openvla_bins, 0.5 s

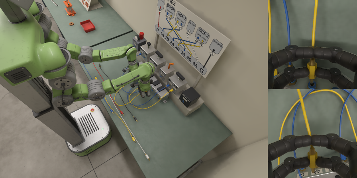R 65 28 1092, -2 54 84, -29 -81 51, 0, tips 18 -7 130, 18 4 130, -18 12 130, -18 -12 130. L 13 -80 1254, 16 73 66, -50 -52 69, 0, tips 18 7 126, 18 -4 126, -18 -11 131, -18 12 131. Base. Camera 1049, 2 -54 -84

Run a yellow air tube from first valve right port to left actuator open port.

128 128 128 128 128 128 0 128 128 128 128 128 128 128 128 128 128 128 128 136 124 131 128 128 128 0 128 132 130 128 123 131 128 123 132 128 133 132 128 128 128
